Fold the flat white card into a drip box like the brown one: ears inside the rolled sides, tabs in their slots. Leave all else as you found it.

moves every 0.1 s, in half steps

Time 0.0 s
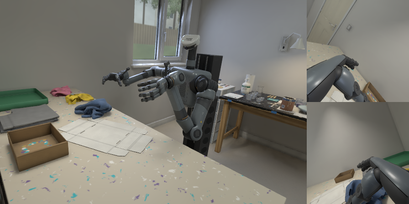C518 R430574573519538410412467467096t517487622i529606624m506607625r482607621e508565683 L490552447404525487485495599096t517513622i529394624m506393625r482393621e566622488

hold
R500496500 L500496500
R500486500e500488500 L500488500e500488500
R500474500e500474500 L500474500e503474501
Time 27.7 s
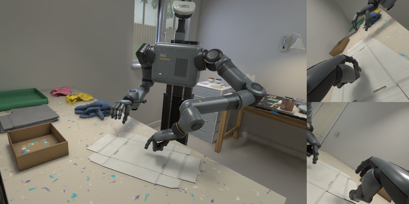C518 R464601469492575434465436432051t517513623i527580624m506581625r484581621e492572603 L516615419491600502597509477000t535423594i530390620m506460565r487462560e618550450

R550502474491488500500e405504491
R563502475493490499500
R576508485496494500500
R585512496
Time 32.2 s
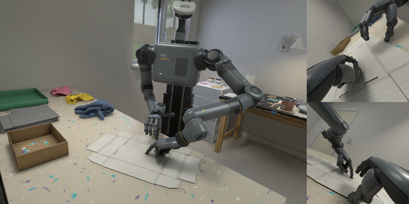C518 R509613454497571430470433433059t517505624i527581624m506581625r484581621e492583587 L518624418484599502597516480000t535423594i530387620m506460565r487462560e619554453

R491494489t496507500e476506491 Li498520506
R492490491t497509500e480506493 L505538511
R490488491t498512500e484504494 Li498521506
R490486491t498514500e487502495 Li498521506
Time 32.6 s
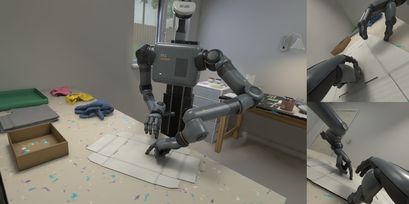C518 R509611453497571430470432433061t516503624i527581624m506581625r484581621e490584586 L518624418484599503596517480000t535423594i530387620m506460565r487462560e619554454

R491484489t498516499 Li498522506
R491484489t499518499 Li498522506
R493482488t500512499e498504494 Li498523506
R496484491t502498500e494504496
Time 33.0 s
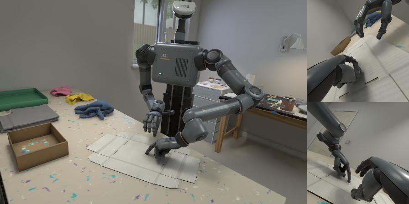C518 R508608452496571430470432433046t514518623i527581624m506581625r484581621e490584586 L517624418484599503596517479000t535423594i530388620m506460565r487462560e619554453

Rt502494501 L508538509i498523505
Rt502494501 Li498524505
hold
R498500496 Li498524506
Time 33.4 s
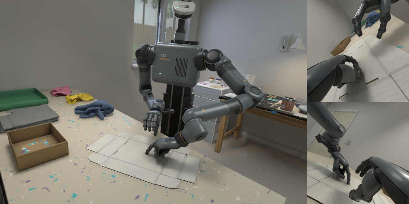C518 R508606451496570429470431433051t517513624i527581624m506581625r484581621e489584585 L517623418484599503596517479000t535423594i530389620m506460565r487462560e619554453

hold
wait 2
Li498525506
R498504494
Li497525506
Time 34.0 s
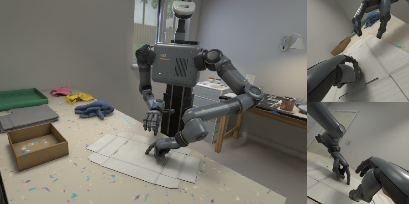C518 R508606451496570429470431433052t517513624i527581624m506581625r484581621e489584585 L517623418484599503596517479000t535423594i530389620m506460565r487462560e619554453

R498504494 Li497526506
hold
hold
hold
R508512523 Li497527506
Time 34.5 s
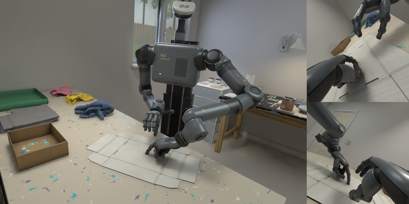C518 R508606451496570429470431434052t517513624i527581624m506581625r484581621e489585585 L517623418484599503596517479000t535423594i530389620m506460565r487462560e619554453

R515526546
R512536538
R504538514
R499530492
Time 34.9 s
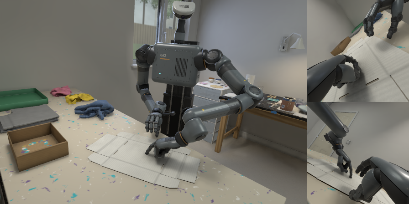C518 R510613458496570429470431434052t517513624i527581624m506581625r484581621e483583588 L517623418484599503596517479000t535423594i530390620m506460565r487462560e619554453

R495520478
R491508474 Li497527506
R491506474
R491506480t500498500
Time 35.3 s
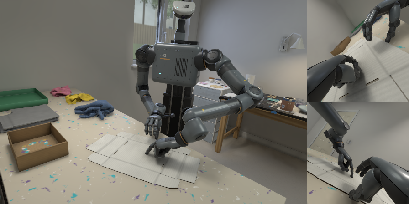C518 R509614455496571429470432433053t517512624i527581624m506581625r484581621e484584585 L517623418484599503596517480000t535423594i530390621m506460565r487462560e619554453

R493510483500500500500
hold
Rt500502500
Rt500503500
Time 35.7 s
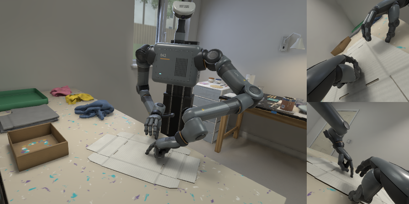C518 R509614455497571430470432433054t517510623i527581624m506581625r484581621e484584585 L517623418484599503597516480000t535423594i530390621m506460565r487462560e619554453

hold
R494510485
R491506480t499504501 L512546508i497527505
R491504474 L513552510
R492506475t499506501
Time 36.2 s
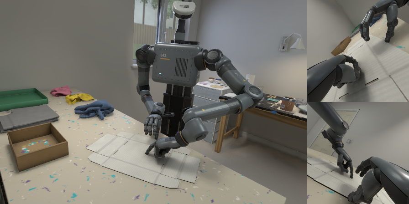C518 R509613454497571430470433432059t516506624i527581624m506581625r484581621e485585585 L517623418483598502596517480000t535423594i530389620m506460565r487462560e619554454

R491510480t500510500
Rt500512500
Rt500514500
R491510480t500515500
R489506479t500516500 L508550509i497528505
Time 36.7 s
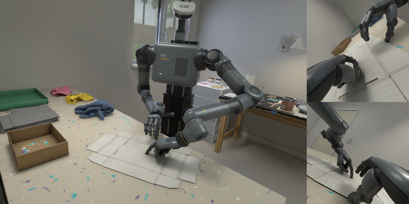C518 R509613454497572431470433432059t516506624i527581624m506581625r484581621e486585585 L517624418482598503596518480000t535423594i530389620m506460565r487462560e619555454

R488500477t501517499
R489496474t500519499 L510550509
R489492474t500522499e499504487 Li497528505
R490490476t501525499e502504488
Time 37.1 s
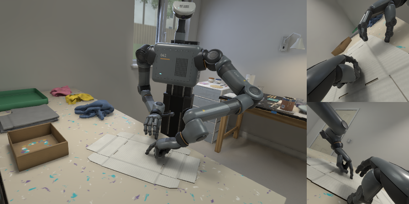C518 R509612453497572431470433432063t516501623i527581624m506581625r484581621e487585585 L517624418482598503596518480000t535423594i530389620m506460565r487462560e619555454

R488488477t501528498
R488492477t501531498
Rt501534497 Li497529505
Rt502536496
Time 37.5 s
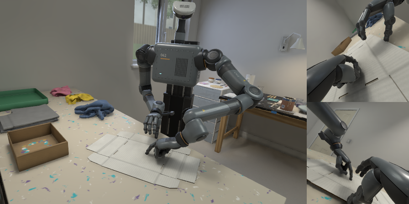C518 R509611452497572431470434432064t516500623i527581624m506581625r484581621e489584585 L517624418482598503596518480000t535423594i530389620m506460565r487462560e619555454

Rt502538495 Li497529506
Rt502540494
R490498476t502541494
Rt503541493 Li497530506
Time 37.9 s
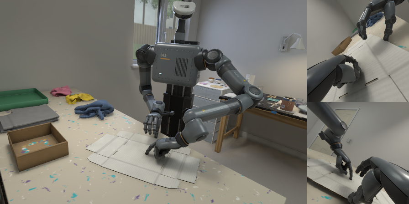C518 R509611453497573431470434431060t516505623i527581624m506581625r484581621e490584585 L517624418482598503597518481000t535423594i530389620m506460565r487462560e619555454

R490496476
R488492477
R488490477
R490488476 Li497530506
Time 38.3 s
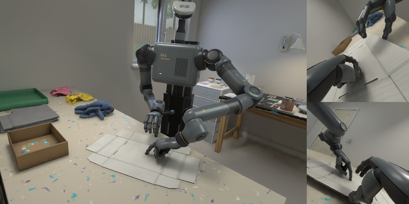C518 R509609453498573431470434431056t516508623i527581624m506581625r484581621e491584586 L517624418482598502597518481000t535423594i530389620m506460565r487462560e619555454

R489488474
R489490474t503533493 Li497531506
R489496474t503529494
Rt502519496
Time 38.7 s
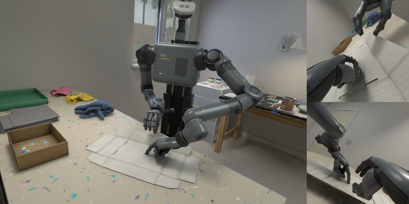C518 R508606451497572430470433432027t518537619i527581624m506581625r484581621e492584585 L517623418482598503596518481000t535423594i530390620m506460565r487462560e619555454

Rt499486504
Rt498474506 L512548512
Rt498475504
R497502497t499485501
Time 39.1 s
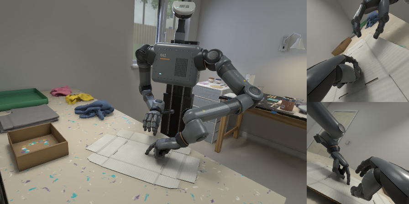C518 R508606450496570429470431433045t517519623i527581624m506581625r484581621e490585584 L517624418482598503596518480000t535423594i530389620m506460565r487462560e619555454

Rt500493500 Li497531505
R498502501 L511548510
R505506515 L509542505i497532505
R512508528 L508540499
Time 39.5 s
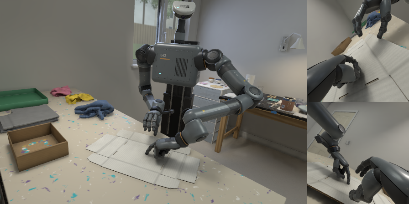C518 R508606451496570429471431434052t517513623i527581624m506581625r484581621e488584586 L517624418482598503596518480000t535423594i530390621m506460565r487462560e618555454

R511510530 L510540498
R509516526
R505536511 Li497529505
R502548499
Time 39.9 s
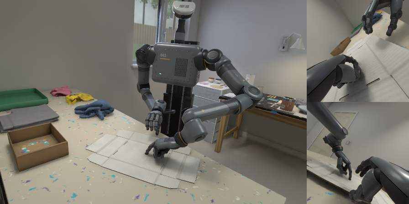C518 R510611458496570429470431434052t517513623i527581624m506581625r484581621e485583589 L516623418483598504596517478000t535423594i529391621m506460565r487462560e617555453

R498532494
Li497529505
hold
Li497528505
hold
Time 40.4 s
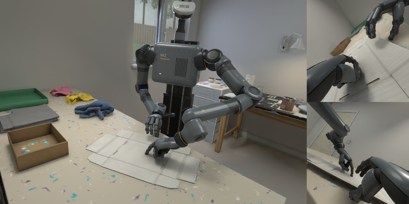C518 R510614458496570429470431434052t517513623i527581624m506581625r484581621e482583587 L516623418483599504596517478000t535423594i529391621m506460565r487462560e617555453

hold
R499504494
R499504492
hold
Li497527505
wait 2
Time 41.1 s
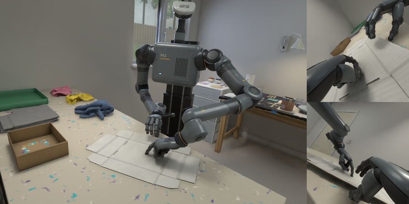C518 R510614458496570429470431434052t517513623i527581624m506581625r484581621e483583587 L516623418483599504596517478000t535423594i529391621m506460565r487462560e617555453

R493502479t499500501 Li497527506
R486500458
R484488453e523512477
R484472457 Li497527505
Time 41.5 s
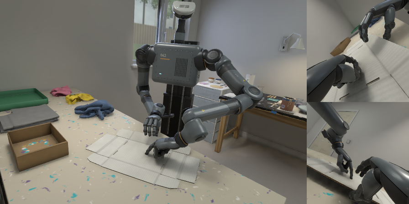C518 R508612451496570429471432433054t516511624i527581624m506581625r484581621e485585583 L516623418483599504596517478000t535423594i529390621m506460565r487462560e618555453

R476462465t501501499 Li498526505
R461462471t501503499e498504490 L509542500
R451470473t500506499e482504488
R445476469t499511500e487506486
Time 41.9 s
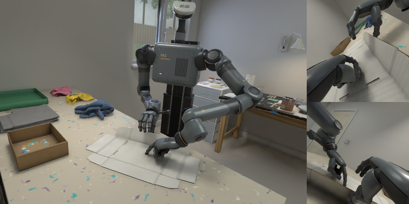C518 R501605446497571429470432433060t519504623i527581624m506581625r484581621e486586581 L516623418483599504596517478000t535423594i529391621m506460565r487462560e617555453

R444486466t498513500e492506482 Li498525505
R444494461t498514500
R448506461t497514499
R456516463t497513499
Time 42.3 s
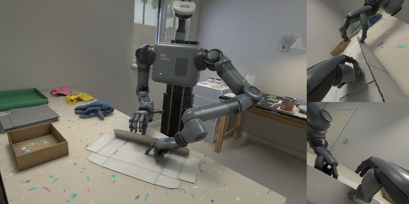C518 R491604440497570429470432433052t518512623i527581624m506581625r484581621e484587577 L516623418483599504596517478000t535423594i529391621m506460565r487462560e617555453

R464526463t497511499
R477532462 Li498524504
R484536463t498505500 L512542502
R483540461t498504500 L512542502
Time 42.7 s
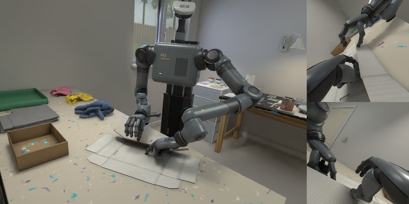C518 R487608435497570429470432433046t517518623i527581624m506581625r484581621e482589572 L516623417484599502596517479000t535423594i529391621m506460565r487462560e617555453

R484540463t498503500
Rt498499501
R493514488t497495502
R498490505t497492502
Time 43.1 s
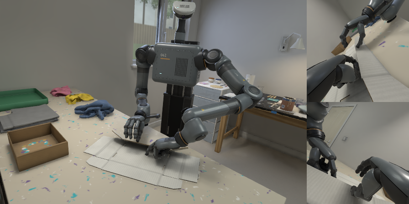C518 R487608435497571430470432433042t518523622i527581624m506581625r484581621e483589571 L516623417484599503597517480000t535423594i529391621m506460565r487462560e617554453

R511476521t496489502 Li498522504
R525472537t497489501 Li498523505
R537482541t499492501 L508542509
R546496535t500495500
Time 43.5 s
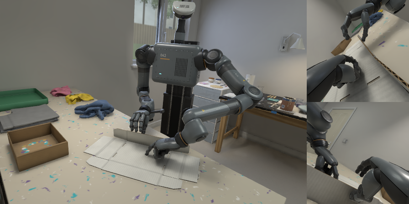C518 R494603443496570429470432433054t514510624i527581624m506581625r484581621e485587578 L517623417483599503596517479000t535423594i529391621m506460565r487462560e618555453

R530494535t501498500
R501478537t502497499m500501500r500501500
R472464525507498501500t502503500i500498500m500499500e507486532 Li498523505
R454458505514494503500t502502500i500502500m500502500r500502500e482498503
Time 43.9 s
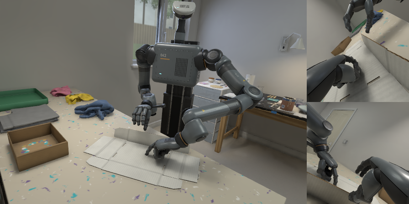C518 R493597449496573431471433431054t516510624i527580624m506581625r484581621e487584586 L517623417483599503596517479000t535423594i529391621m506460565r487462560e618555453

R453468472523490503500t501502500e424514456 L510542513498496481500
R460486443530488504500e384522408 L511542519498484481500
R465494428535486506500t500499500i500502500m500502500r500502500e382514379 L512542523498478481500i498522505
R466496426538484508500r500501500 L513542525498476481500
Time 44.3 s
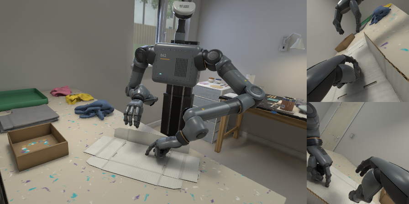C518 R484593439499586448481449416056t517511624i527583624m506583625r484583621e466587570 L517623419483599501598517493000t535423594i529391621m506460565r487462560e621554455

R466496426538486508500t500498500i500502500m500502500r500502500 L513542525500476480500
R466496426535486506500i500501500m500501500r500501500 L512542523501476482500
R469500418535488505500t500497500i500503500m500503500r500503500 L509542520501484482500i498522506e501516513
R473506407537490504500t500499500i500501500m500501500r500501500 L508540514500494480500
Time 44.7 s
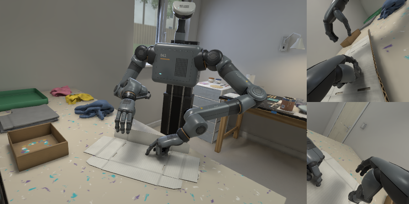C518 R477593423499596473491473404061t516508624i527585624m506585625r484585621e451583543 L518623422483599498598517509000t535423594i529391621m506460565r487462560e626556459

R484512398534492503500t500497500i500503500m500503500r500503500
R496520395529494501500t500499500i500501500m500501500r500501500 Li498521505
R505526395526498500500t500497500i500503500m500503500r500503500 L509542507
R508530397523500499500 Li498520505
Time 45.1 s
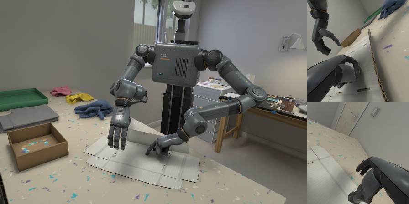C518 R476596402500600495495495400065t516506624i527588625m506588625r484588621e452573515 L518623421483599498598517509000t535423594i529391622m506460565r487462560e626555459

R507522425515500500500
R503512466 Li498519504
Li498521504
L506540508i498521504
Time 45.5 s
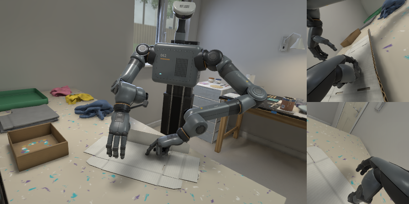C518 R477598396500600500495500400067t516505624i527589624m506589625r484589621e455568505 L518623421483599498598517509000t535423594i529391621m506460565r487462560e626555459

Li498520504
L509542507
R498506494 Li498518504
R496508495
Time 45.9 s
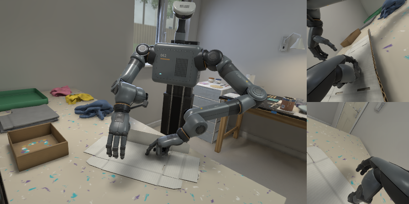C518 R477598396500600500495500400067t516505624i527589624m506589625r484589621e455568506 L518623421483599498598517509000t535423594i529390620m506460565r487462560e626555459

L508540508i498519505
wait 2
Rt502500500i500501500
Rt522512501i501512498m500507501r500502500
Rt548536492i503528492m500524500r499512499
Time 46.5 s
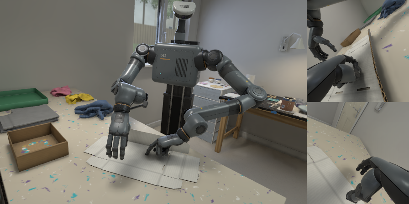C518 R477599396500600499495499400067t529511625i528595624m506593625r484590621e455569506 L518623421483599498598517509000t535423594i530390620m506460565r487462560e626555459

Rt554561474i504540483m500547490r497533493
Rt531574457i504537479m500551480r496541486
Rt497565458m500538478r496536483
Rt483540474r498519487
